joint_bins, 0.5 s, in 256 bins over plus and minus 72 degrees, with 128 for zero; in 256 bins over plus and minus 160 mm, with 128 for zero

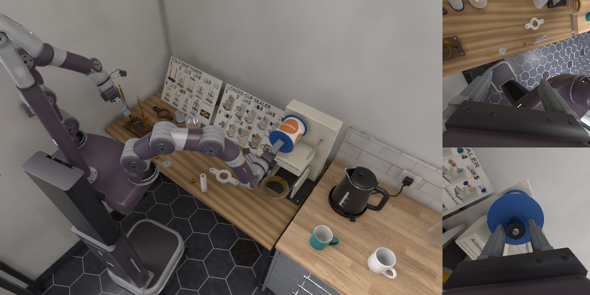R joints 67 49 30 76 -57 -76 124, 444 -631 345, 98 -21 0, -5 -23 97, 48. L joints -13 -7 -1 142 37 43 129, 280 46 437, 6 -43 -90, -62 -73 30, 94. Torso joints 917. Base. Camera -413 -777 1352, 57 28 -77, 44 -90 -1

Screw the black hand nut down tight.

128 123 139 120 128 130 28 130 128 128 128 128 128 128 128 255 128 128 128 128
